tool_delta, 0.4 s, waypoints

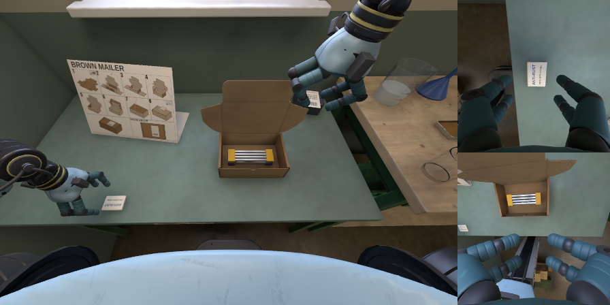R 175 238 274, -14 99 0, 99 14 -4, 33, tips 19 -25 109, 19 25 109, -19 25 109, -19 -25 110. L -402 487 153, 0 100 0, -2 0 100, 69, tips 19 42 131, 19 -43 131, -19 -42 131, -19 42 131. Base. Head 0 57. Camera 580, 0 84 54, 100 0 0

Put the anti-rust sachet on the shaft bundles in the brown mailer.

R500500500500500500501t500500500i500500500m500500499r500500500 L495506582500500500501t500500500i500500500m500499500r500500500 B500500500 E500500
